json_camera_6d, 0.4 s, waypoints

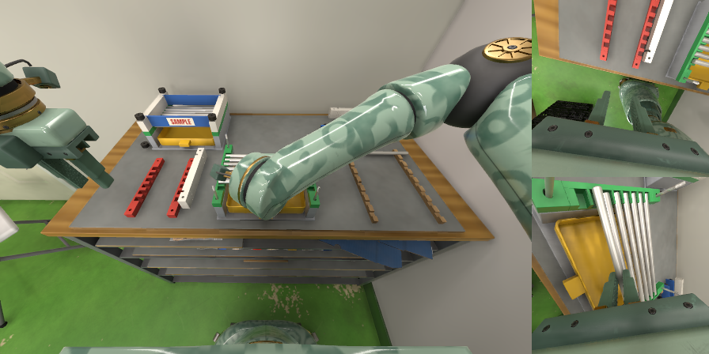R -1 12 451, 1 0 100, 1 -100 0, 11. L -300 5 304, 0 63 77, 100 0 0, 36. Base. Head 0 50. Camera 456, 0 -64 -77
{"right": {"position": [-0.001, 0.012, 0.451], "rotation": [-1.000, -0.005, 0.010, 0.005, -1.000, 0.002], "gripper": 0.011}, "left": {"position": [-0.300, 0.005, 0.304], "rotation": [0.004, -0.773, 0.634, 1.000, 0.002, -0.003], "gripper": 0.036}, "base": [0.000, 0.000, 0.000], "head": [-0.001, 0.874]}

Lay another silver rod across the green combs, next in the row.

{"right": {"position": [-0.002, 0.020, 0.460], "rotation": [-1.000, -0.005, 0.009, 0.005, -1.000, 0.002], "gripper": 0.008}, "left": {"position": [-0.300, 0.005, 0.304], "rotation": [0.004, -0.773, 0.634, 1.000, 0.002, -0.003], "gripper": 0.036}, "base": [0.000, 0.000, 0.000], "head": [-0.002, 0.874]}
